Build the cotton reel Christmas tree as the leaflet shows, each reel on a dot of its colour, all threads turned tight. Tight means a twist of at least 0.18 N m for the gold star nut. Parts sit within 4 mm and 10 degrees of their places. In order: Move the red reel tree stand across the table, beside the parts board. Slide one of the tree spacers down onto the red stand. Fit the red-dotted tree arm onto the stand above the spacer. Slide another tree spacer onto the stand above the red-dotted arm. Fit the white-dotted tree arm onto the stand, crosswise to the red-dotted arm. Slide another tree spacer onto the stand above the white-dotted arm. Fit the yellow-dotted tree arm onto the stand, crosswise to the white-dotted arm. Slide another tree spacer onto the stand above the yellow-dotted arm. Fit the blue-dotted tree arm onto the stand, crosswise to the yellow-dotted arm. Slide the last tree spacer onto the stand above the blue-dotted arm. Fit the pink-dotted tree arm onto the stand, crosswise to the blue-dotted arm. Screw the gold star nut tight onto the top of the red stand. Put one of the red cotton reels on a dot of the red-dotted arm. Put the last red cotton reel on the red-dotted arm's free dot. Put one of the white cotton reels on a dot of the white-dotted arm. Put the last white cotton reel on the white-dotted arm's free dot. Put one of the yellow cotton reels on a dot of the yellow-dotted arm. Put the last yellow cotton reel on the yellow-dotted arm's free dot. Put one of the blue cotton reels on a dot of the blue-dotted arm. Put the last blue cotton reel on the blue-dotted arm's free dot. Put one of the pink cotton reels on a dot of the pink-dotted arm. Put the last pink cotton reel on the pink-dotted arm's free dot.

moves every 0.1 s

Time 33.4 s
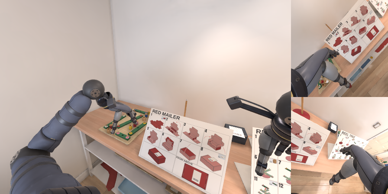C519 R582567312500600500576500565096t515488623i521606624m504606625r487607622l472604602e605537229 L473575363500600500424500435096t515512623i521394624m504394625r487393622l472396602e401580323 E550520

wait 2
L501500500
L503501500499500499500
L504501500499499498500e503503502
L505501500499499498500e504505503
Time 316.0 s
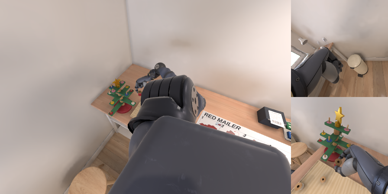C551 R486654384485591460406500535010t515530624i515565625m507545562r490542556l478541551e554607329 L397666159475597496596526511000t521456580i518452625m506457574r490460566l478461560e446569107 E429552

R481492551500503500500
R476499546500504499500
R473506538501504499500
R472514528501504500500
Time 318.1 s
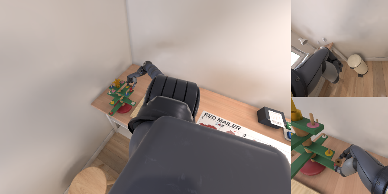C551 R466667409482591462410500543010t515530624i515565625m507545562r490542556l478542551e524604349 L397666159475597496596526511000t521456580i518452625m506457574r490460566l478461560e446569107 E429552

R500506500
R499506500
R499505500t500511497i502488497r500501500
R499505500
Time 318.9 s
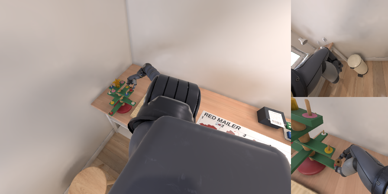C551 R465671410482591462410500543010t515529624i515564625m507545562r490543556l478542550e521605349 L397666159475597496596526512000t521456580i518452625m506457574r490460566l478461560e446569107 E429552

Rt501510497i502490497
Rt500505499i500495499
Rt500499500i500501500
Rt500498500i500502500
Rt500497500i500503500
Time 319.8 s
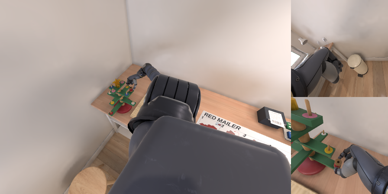C551 R465671410482591462410500543019t514523624i515571625m507543566r490542558l478541552e521605349 L397666159475597496596526511000t521456580i518452625m506457574r490460566l478461560e446569107 E429552

Rr500499503l501499506
Rm500501505r500498504
R500495500t500499500m500500502l500499504
R500488500m500500502l500500502
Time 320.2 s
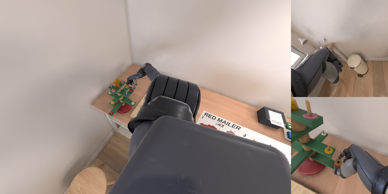C551 R465670410482591462410500543021t515522624i515573625m506543573r490539564l478539558e522605349 L397666159475597496596526511000t521456580i518452625m506457574r490460566l478461560e446569107 E429552

R503477501500503500500r500500502
R507466502500506500500l501500501
R515459503500514500500r500501501
R523457505499522500500r500501501
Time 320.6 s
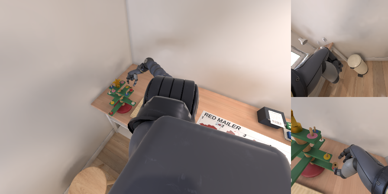C551 R468657411478591465415500553022t515521624i515573625m506543574r490540565l479539560e534604346 L397666159475597496596525511000t521456580i518452625m506457574r490460566l478461560e446569107 E429552

R528461505499526501500
R529466504500528501500
R529471503500528500500
R528476502500528500500
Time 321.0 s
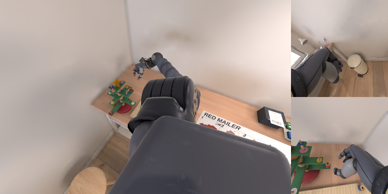C551 R480641414465591477444500583022t515521624i515573625m506543574r490540566l479539560e551604336 L397666159475597496596526512000t521456580i518452625m506457574r490460566l478461560e446569107 E429552

R527481499499528500500
R527485497499528500500
R527489496500528500500
R526492494500528500500
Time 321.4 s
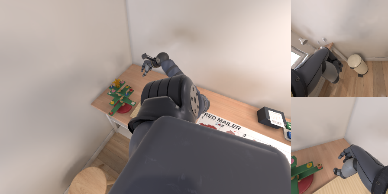C551 R492634413458591494484500599022t515521624i515573625m506543574r490540566l479539560e558607325 L397666159475597496596526512000t521456580i518452625m506457574r490460566l478461560e446569107 E429552

R525495492499528500500
R525497491499528500500
R524499490500528500500
R523500489500528500500
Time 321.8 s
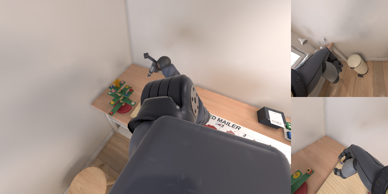C551 R504632410459591512527500596022t515521624i515573625m506543574r490540566l479539560e556614314 L397666159475597496596526512000t521456580i518452625m506457574r490460566l478461560e446569107 E429552

R523501488499528500500
R522502487499528500500
R521504486499528500500
R519505485499528500500
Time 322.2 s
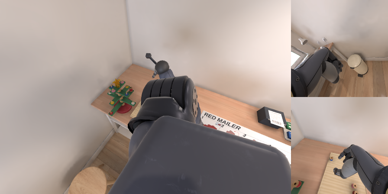C551 R514632406466590526561500579022t515521624i515573625m506543574r490540566l479539560e549621306 L397666159475597496596526512000t521456580i518452625m506457574r490460566l478461560e446569107 E429552

R518506484499527500500
R517507483499527500500e482510492
R516511482499528500500e481509493
R516514481499528499500e479510493
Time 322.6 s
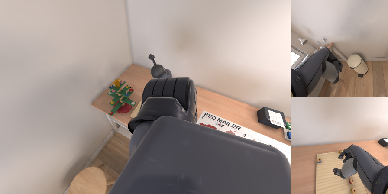C551 R524635398481590539591500542022t515521624i515573625m506543574r490540566l479539560e541626302 L397666159475597496596526512000t521456580i518452625m506457574r490460566l478461560e446569107 E429552

R514518481499528499500e477510492
R512521480499528500500e476509492
R511528479499528500500e475508490
R510533478499528500500e475507489
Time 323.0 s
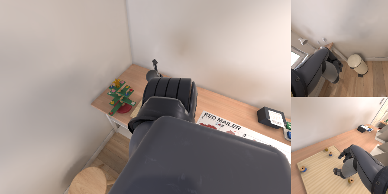C551 R530642391497590543600500506022t515521624i515573625m506543574r490540566l479539560e530630297 L397666159475597496596526512000t521456580i518452625m506457574r490460566l478461560e446569107 E429552

R509539476499528500500e474506489
R508544476500528500500e474506489
R506548476500526500500e475504491
R505550477499524500500e476503494
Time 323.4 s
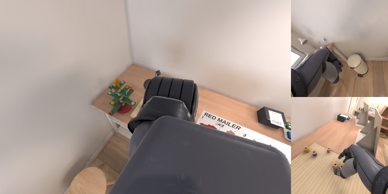C551 R535660380515590540593500464022t515521624i515573625m506543574r490540566l479539560e519632292 L397666159475597496596526512000t521456580i518452625m506457574r490460566l478461560e446569107 E429552

R504544482499518500500e482501498
R502532489500511500500e489501500
R501517495500506500500e495500501
R500506498
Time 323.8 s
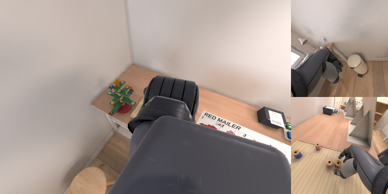C551 R537678373525591534581500442022t515521624i515573625m506543574r490540566l479539560e514632292 L397666159475597496596526511000t521456580i518452625m506457574r490460566l478461560e446569107 E429552

hold
hold
hold
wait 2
R504508497
